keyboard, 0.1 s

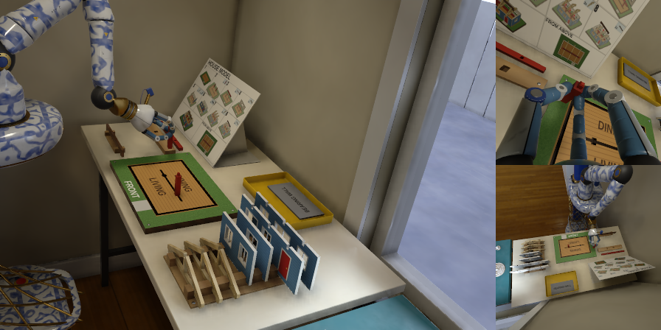R -178 664 1473, 75 52 40, 46 0 -89, 8, tips 0 -19 147, 6 5 144, -7 5 144. Base. Camera 764, 6 46 89, 99 -13 0

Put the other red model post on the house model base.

> d1 f1 s22 x8
